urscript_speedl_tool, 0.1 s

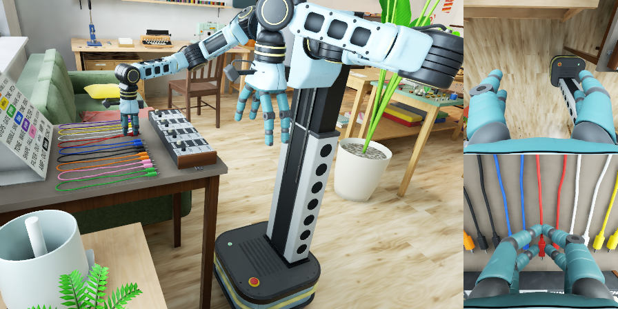R -355 489 1087, -3 100 -1, -43 0 90, 0, tips 19 -4 132, 19 6 132, -19 12 131, -19 -9 131. L 79 234 598, 0 100 0, -43 0 90, 112, tips 19 66 131, 19 -66 131, -19 -66 131, -19 66 131. Base. Camera 525, 4 46 89, 100 -8 0

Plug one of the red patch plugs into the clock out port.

speedl(in_tool([0.000, 0.000, 0.000, 0.00, 0.00, 0.00]), a=5) # right
rq_move(255) # right
set_thumb([0.000, 0.000, 0.000]) # right
set_index([0.000, 0.000, 0.000]) # right
set_middle([0.000, 0.000, 0.000]) # right
set_ring([0.000, 0.000, 0.000]) # right
speedl(in_tool([0.000, 0.000, 0.000, 0.00, 0.00, 0.00]), a=5) # left
rq_move(0) # left
set_thumb([0.000, 0.000, 0.000]) # left
set_index([0.000, 0.000, 0.000]) # left
set_middle([0.000, 0.000, 0.000]) # left
set_ring([0.000, 0.000, 0.000]) # left
set_base([0.000, 0.000, 0.00])
